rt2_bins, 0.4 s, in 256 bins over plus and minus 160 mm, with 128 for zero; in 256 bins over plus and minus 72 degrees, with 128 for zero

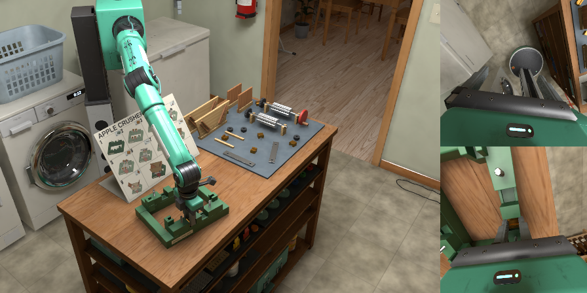R 199 -948 64, 0 1 -100, 44 -90 -1, 23. L 352 279 429, -1 0 -100, 0 -100 0, 110. Base. Camera 70 -2018 1138, 18 80 -58, 98 -22 0

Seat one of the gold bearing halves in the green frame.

0 127 131 126 128 128 128 228 128 128 128 128 128 128 0 128 128 128
